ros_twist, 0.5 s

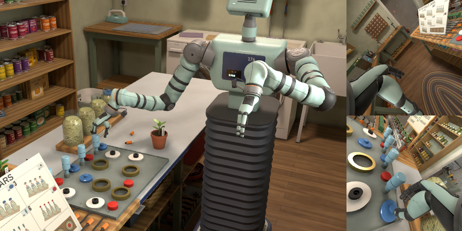R 360 -578 74, 0 0 -100, 69 -73 0, 24, tips 13 21 105, 18 58 106, 3 58 105. L 555 109 322, 0 0 -100, -100 0 0, 81, tips 13 10 103, 18 -89 104, 3 -90 105. Base. Camera 1834 340 901, -86 -33 -39, -36 93 2

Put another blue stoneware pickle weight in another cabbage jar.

right_twist: {linear: {x: -0.002, y: 0.000, z: -0.055}, angular: {x: -0.01, y: 0.01, z: 0.02}}
right_gripper: {position: 0.023}
right_thumb: {thumb_x: 0.000, thumb_y: 0.000, thumb_z: 0.000}
right_index: {index_x: 0.000, index_y: 0.000, index_z: 0.000}
right_middle: {middle_x: 0.000, middle_y: 0.000, middle_z: 0.000}
left_twist: {linear: {x: 0.000, y: 0.000, z: 0.000}, angular: {x: 0.00, y: 0.00, z: 0.00}}
left_gripper: {position: 0.081}
left_thumb: {thumb_x: 0.000, thumb_y: 0.000, thumb_z: 0.000}
left_index: {index_x: 0.000, index_y: 0.000, index_z: 0.000}
left_middle: {middle_x: 0.000, middle_y: 0.000, middle_z: 0.000}
cmd_vel: {linear: {x: 0.000, y: 0.000}, angular: {z: 0.000}}
